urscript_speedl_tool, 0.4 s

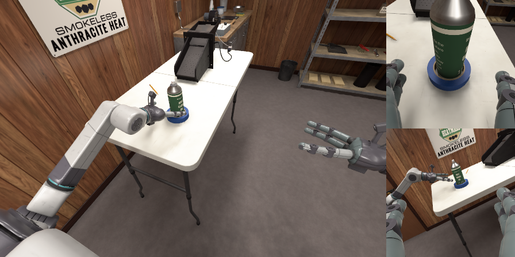R 295 343 309, -79 7 61, 59 31 74, 126, tips 0 -75 146, 12 74 147, -12 74 147. L -131 444 581, 36 47 81, 91 0 -41, 126, tips 0 76 146, 12 -74 146, -12 -74 147. Camera 540, -3 70 72, 100 5 0

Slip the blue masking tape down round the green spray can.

speedl(in_tool([0.000, 0.000, 0.000, 0.00, 0.00, 0.00]), a=5) # right
rq_move(0) # right
set_thumb([0.000, 0.000, 0.000]) # right
set_index([0.000, 0.000, 0.000]) # right
set_middle([0.000, 0.000, 0.000]) # right
speedl(in_tool([0.015, -0.001, -0.059, 0.00, 0.00, 0.00]), a=5) # left
rq_move(0) # left
set_thumb([0.000, 0.000, 0.000]) # left
set_index([0.000, 0.000, 0.000]) # left
set_middle([0.000, 0.000, 0.000]) # left
